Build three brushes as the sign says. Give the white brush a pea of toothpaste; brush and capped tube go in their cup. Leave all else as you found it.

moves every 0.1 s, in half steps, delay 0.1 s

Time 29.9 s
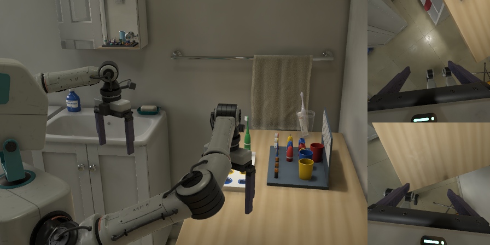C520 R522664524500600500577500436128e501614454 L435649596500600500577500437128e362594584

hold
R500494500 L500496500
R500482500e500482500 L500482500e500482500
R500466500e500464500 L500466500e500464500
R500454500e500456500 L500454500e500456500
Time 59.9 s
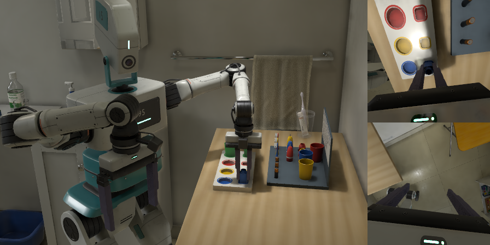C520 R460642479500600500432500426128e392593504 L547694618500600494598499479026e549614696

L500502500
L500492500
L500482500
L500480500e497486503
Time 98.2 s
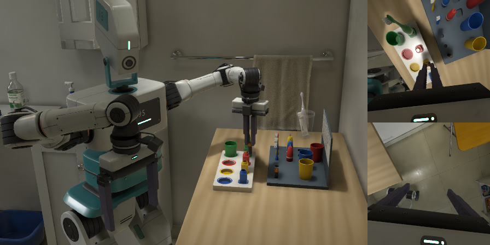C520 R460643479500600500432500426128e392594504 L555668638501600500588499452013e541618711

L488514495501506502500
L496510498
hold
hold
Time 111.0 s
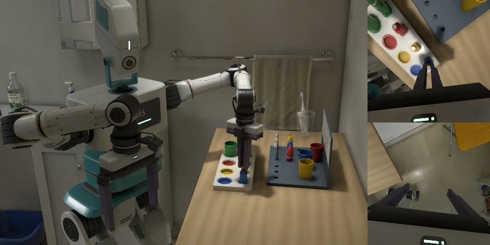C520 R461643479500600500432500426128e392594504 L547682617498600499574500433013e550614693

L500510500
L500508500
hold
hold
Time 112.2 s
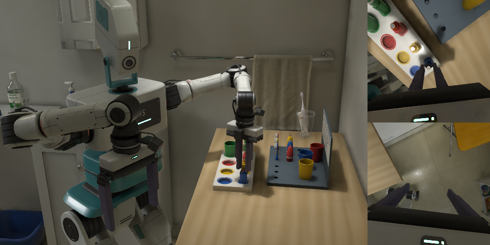C520 R461643479500600500432500426128e392594504 L547684617498600499574500433028e550615693

hold
hold
L504472505500496500500
L512446511500486500500
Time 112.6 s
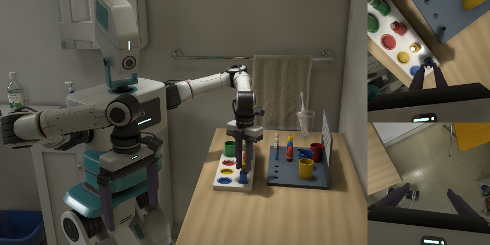C520 R461643479500600500432500426128e392594504 L547684617498600499574500433028e550615693

L529450530500460500500e485488529
L549468550501436502500
L558484561501426502500
L559492562503424500512
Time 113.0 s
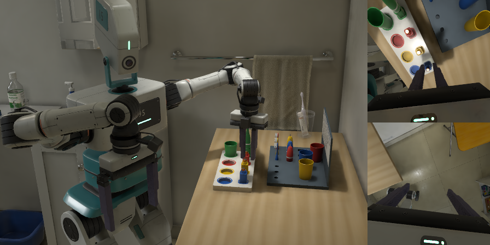C520 R460643479500600500432500426128e392594504 L553674624498600498590501457028e547613700

L560494560503424500500
L560496560503424500500
L558496561503424500500
L558494561502424499500
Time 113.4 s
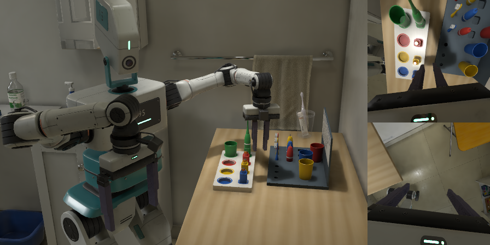C520 R460643479500600500432500426128e392594504 L567673637498600499599502515028e543618708

L560494560502424499500
L560496560502424499500
L558496561503424500500
L560494560502424499500
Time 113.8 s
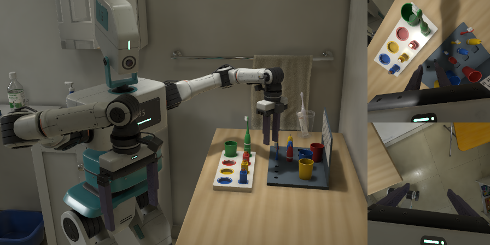C520 R461643479500600500432500426128e392594504 L580672651499600499573502568040e539620713

L560494560502424499500
L558496561502424499500
L560496560502424499500
L558498558502426499500
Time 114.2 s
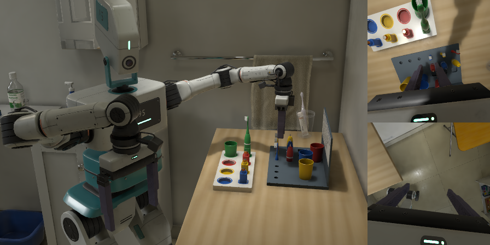C520 R461643479500600500432500426128e392594504 L593671664499600499523501597040e539621714

L548510549502440499500
L536522535502456499500
L521524519502474499500
L508520506502490499500
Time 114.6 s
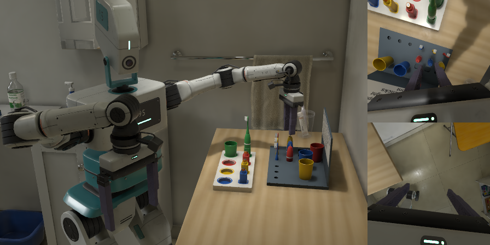C520 R461642479500600500432500426128e392594504 L603673675500600499476501597040e540621712

L501512502
L501506502500500500500
hold
L500500500
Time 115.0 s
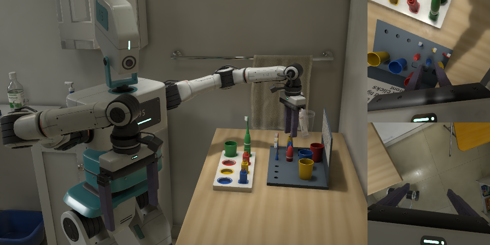C520 R460643479500600500432500426128e392594504 L604676676500600500471500596040e540621712

hold
hold
hold
L499522498
L499544498502498499500
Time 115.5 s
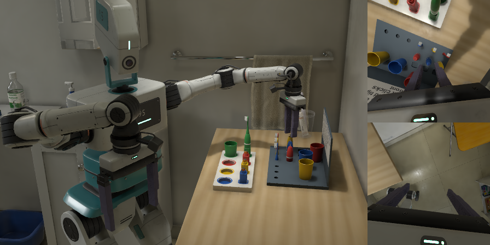C520 R461643479500600500432500426128e392594504 L604676676500600499471501596040e540621712

L500560500
L500566500
L500558500
L500542500
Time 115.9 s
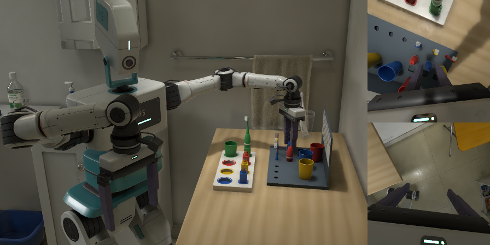C520 R461643479500600500432500426128e392594504 L604690676500600501471499596040e539623713

L500522500
hold
hold
L500498500500500500481
hold
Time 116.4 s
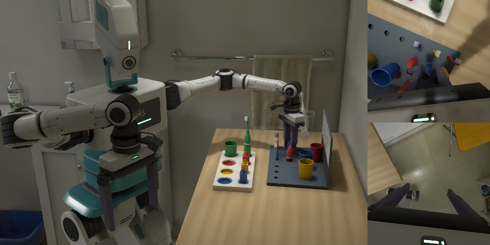C520 R461643479500600500432500426128e392594504 L604694676500600500471500596040e539624713

L500500500
hold
hold
hold
L500500500500500500493
L500500500500500500504
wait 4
L500472500
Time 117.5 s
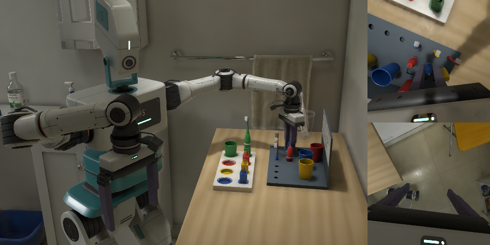C520 R461643479500600500432500426128e392594504 L604694676500600500471500596026e539624713

L497442497
L487420488500496500500
L475412477500494500500
L458424457500488500500
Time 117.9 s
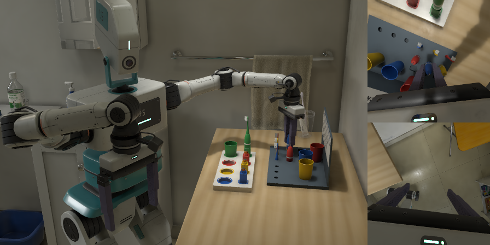C520 R461643479500600500432500426128e392594504 L603683675501600500469500595026e539623714

L442448439501484502500
L431474430500482503500
L426492424500480503500
L423502424498480501500
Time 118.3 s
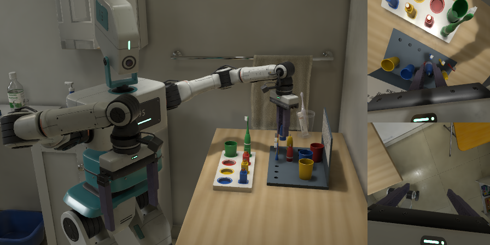C520 R460643479500600500432500426128e392594504 L591670663501600501459500591026e539621714

L423504424498480501500
L425504422498480504500e513486478
L425504420498480504500
L425502422498480501500
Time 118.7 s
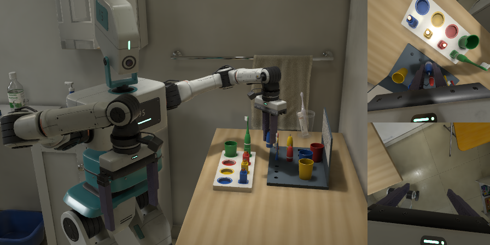C520 R461642479500600500432500426128e392593504 L575671646501600501445500584026e541620711

L423504424498480501500
L425504422498480501500
L427504425498480501500
L439512436498482501500e522480452
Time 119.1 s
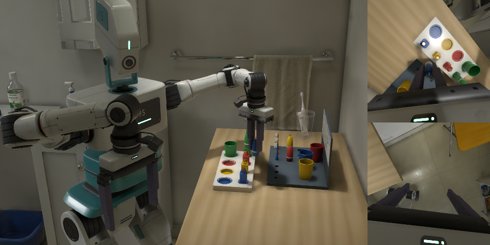C520 R461642479500600500432500426128e392593504 L558671629501600501433500574026e546617702

L454522453498488501500
L474522473498492501500
L490518488
L496510495
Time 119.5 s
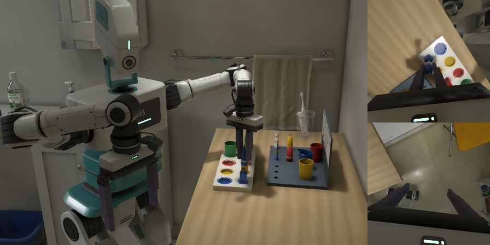C520 R461643479500600500432500426128e392593504 L548675618501600500426500567026e550614693

L499504498
hold
hold
L500500500
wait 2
L500502500
L499506498
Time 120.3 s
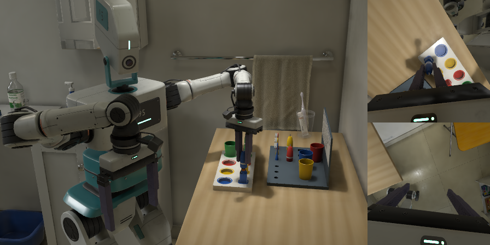C520 R461643479500600500432500426128e392593504 L547676618500600500426500567026e550614693

L499510498
L499512498
L500510500
L500510500
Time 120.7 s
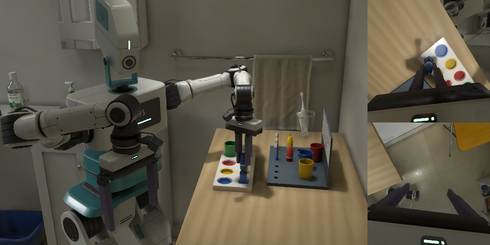C520 R461643479500600500432500426128e392593504 L547678617501600500426500567026e551615692

L500510500
L500510500
L500508500
L500500500
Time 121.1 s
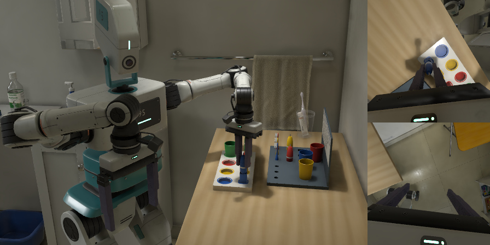C520 R461643479500600500432500426128e392593504 L547680617500600500426500567026e551616692

hold
hold
hold
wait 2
L500500500500544500500
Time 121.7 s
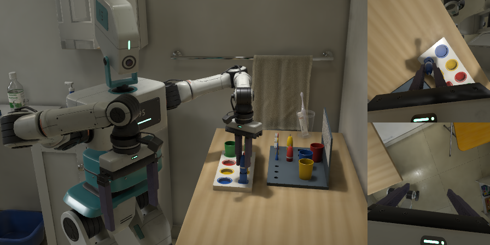C520 R460643479500600500432500426128e392593504 L547680617500600500426500567026e551616692

L500500500500590500500
L500500500500606500500
L502500499500602500500
L502500499500576500500
